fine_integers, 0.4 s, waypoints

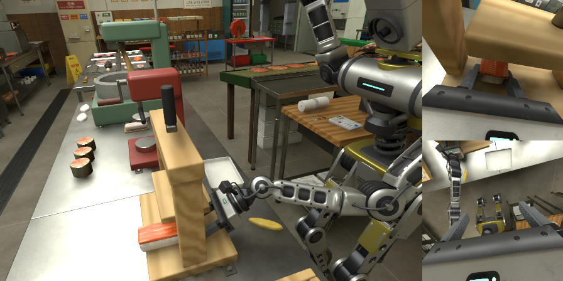R 384 -126 1337, 0 0 -100, 0 -100 0, 110. L 695 63 875, 89 -6 -46, -6 -100 0, 54. Camera 792 546 1397, -26 -84 -47, -95 32 -3
38355,-12615,133683,-31413,-4,8,11000,69477,6323,87469,26518,-833,16206,5364

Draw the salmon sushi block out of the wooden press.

38332,-12612,133695,-31414,-4,4,11000,66036,6526,87470,26514,-852,16200,5086
